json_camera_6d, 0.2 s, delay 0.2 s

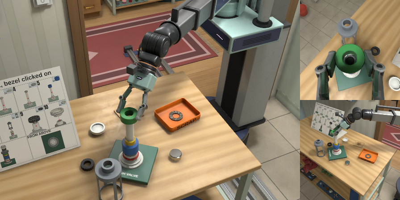R -64 40 1134, -36 93 -5, -88 -32 35, 53. Camera 1021, 1 -75 -66
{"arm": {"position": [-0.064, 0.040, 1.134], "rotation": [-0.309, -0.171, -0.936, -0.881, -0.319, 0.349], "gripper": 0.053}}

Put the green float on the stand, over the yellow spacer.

{"arm": {"position": [-0.064, 0.067, 1.158], "rotation": [-0.309, -0.171, -0.936, -0.881, -0.319, 0.349], "gripper": 0.045}}
